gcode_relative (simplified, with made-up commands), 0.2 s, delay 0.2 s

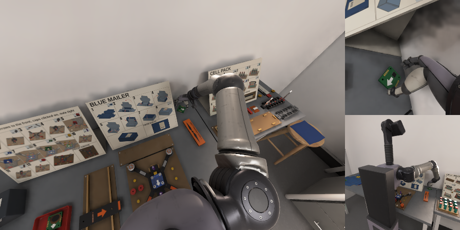R 576 -284 31, 1 1 -100, 72 69 2, 67, tips 12 -1 104, 20 79 105, 5 80 105, -8 34 55. Base. Head -22 55. Camera 118 -29 665, 53 -21 -82, -38 -93 0

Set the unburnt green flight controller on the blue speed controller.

G91 G1 X-0.2 Y0.2 Z-9.5 A0.0 B0.0 C0.0 S64.6
M100 (thumb) -0.1 2.4 0.0
M100 (index) 0.1 -2.1 0.1
M100 (middle) 0.0 -2.6 0.0
